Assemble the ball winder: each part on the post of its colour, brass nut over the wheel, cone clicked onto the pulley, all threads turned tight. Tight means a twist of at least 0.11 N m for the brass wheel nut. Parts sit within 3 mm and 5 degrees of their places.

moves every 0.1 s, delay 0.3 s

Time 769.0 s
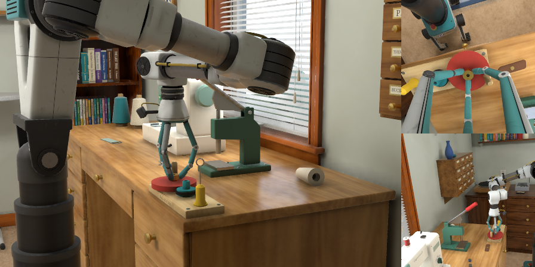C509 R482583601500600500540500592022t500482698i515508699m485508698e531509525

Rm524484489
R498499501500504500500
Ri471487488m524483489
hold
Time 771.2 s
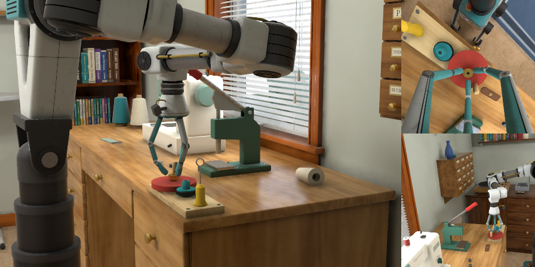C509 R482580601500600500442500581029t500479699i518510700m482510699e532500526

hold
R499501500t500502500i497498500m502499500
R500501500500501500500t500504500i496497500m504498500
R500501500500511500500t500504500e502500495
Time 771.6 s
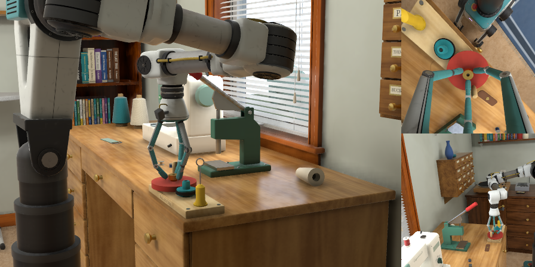C509 R482582601500600500437500578029t500479699i518511700m482510699e532501526

R499501501499522500500t500506498i491494497m509495497
R499501501499531500500t500513495i481489492m517489493
R499501501500534500500t500519492i472485487m524485488
R499500500500534500500t500519493m523484489
R498500500500534500500t500520493i468488487m523482489
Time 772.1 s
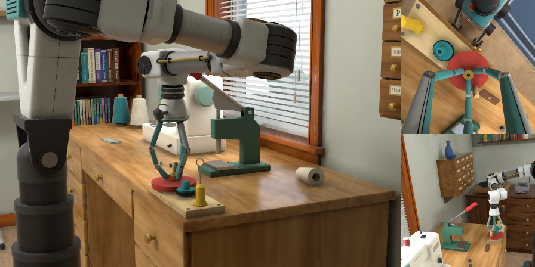C509 R483582601500600500446500584024t500482699i517509700m485510700e532501526

R498500500500535500500i467491486m521480489
R498500501500534499500i466492486m519478489
R498499501500527499500i466493487m519477489
R499500500500494500500i466495487m519476489
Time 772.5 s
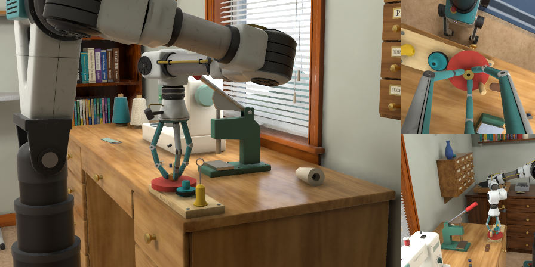C509 R483583601499600500482500598021t500483698i518505699m489512698e532505525

hold
Ri465496487m518474489
hold
hold
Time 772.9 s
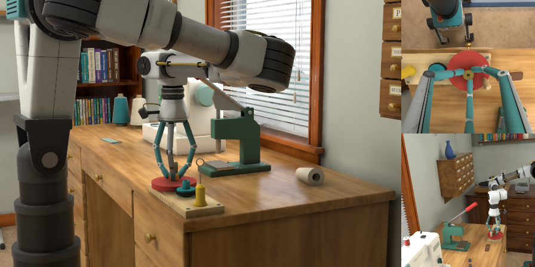C509 R483583601500600500510500599021t500483698i518504699m489512698e531507525

R499499501t500514496i477493492m516485493
Rt500504499i493499498m504495498
Rt500499500i500501500m499500500
R499497500t500499500i501501500m499500500
R499490500t500499500i501502500m498500500
R499482500t500498500i501502500m498501500
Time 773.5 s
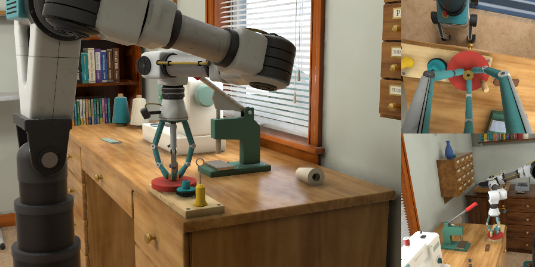C509 R482583601499600500497500600023t500482698i517506699m487511699e531506525

R499476501t500493500i505504500m493503500
R498475501t500489500i508507500m489505500
R498482500t500492501m490503500
Rt500496501
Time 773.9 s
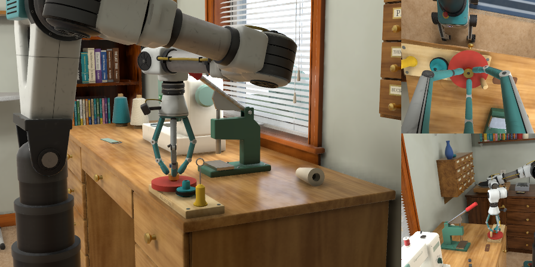C509 R483579601499600500497500600028t500479698i519508699m484512699e532505525

hold
Rt500499500
Ri500501500
R499499501500501500500t500497500i503502500m497501500
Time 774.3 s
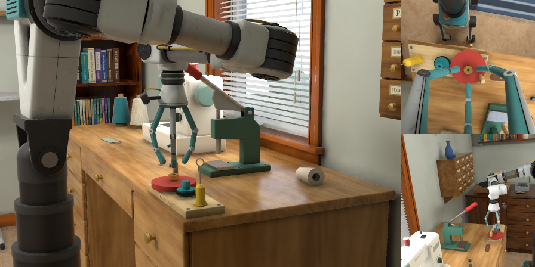C509 R483573601499600500497500600048t500470699i527515699m474516699e532502525

R503491505500504498500t500491500i507505500m492504500
R509483510500507496500t500490500i508505500m491505500
R522482522500510494500
R533488532501512493500
R543496541501514493500e496488513
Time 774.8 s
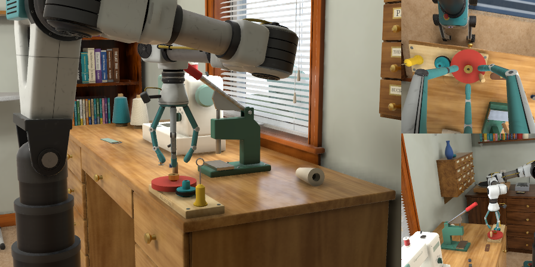C509 R483572602500600500500500600060t500463699i531518699m468518699e532501526

R547502543502514493500
R549505543502514492500
R550506541502514492500
R553507538503514492500
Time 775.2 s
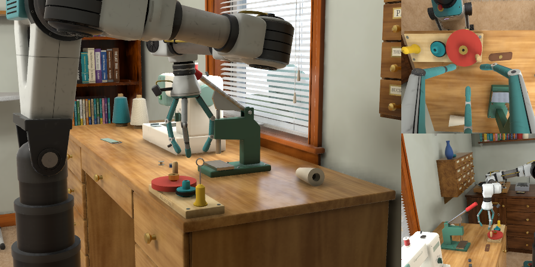C509 R496568612507600500514499599069t500458699i535521699m464521699e531497531

R555507534503514492500
R558508529504513492500e494499510
R559507524504513492500e495499509
R561507519504513492500e496498506
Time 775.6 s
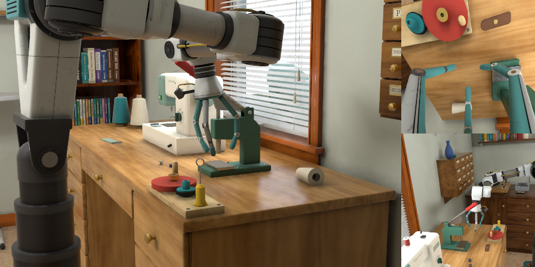C509 R514570626516599500530495595070t500458699i535521699m464521699e528495538

R562507515504513492500
R564507511505513492500
R563508508505513492500
R560508506505513492500
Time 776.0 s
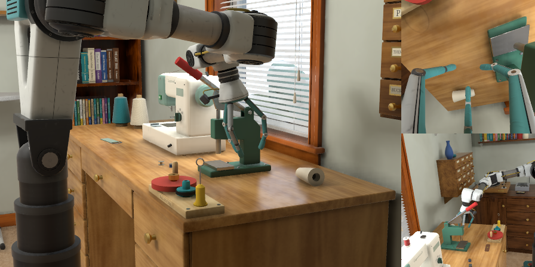C509 R536573633524597500544489589070t500458699i535521699m464521699e525494542

R554508505505513492500
R543509505505512493500
R531509504505510494500
R518507502503506495500
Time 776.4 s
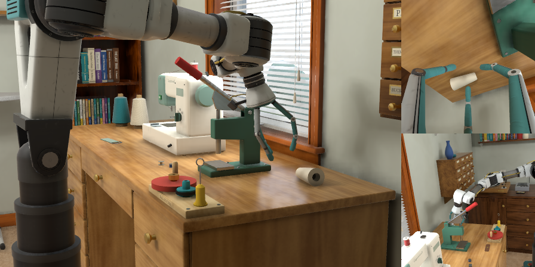C509 R558575636532595500557481580070t500458699i535521699m464521699e523496545

R507503501502503497500
hold
hold
hold
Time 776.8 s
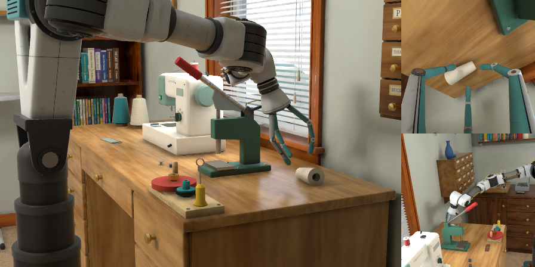C509 R570578637538592501563473573070t500458699i535521699m464521699e520498548

R502509499e497503503
R506518499
R509526500
R510527500
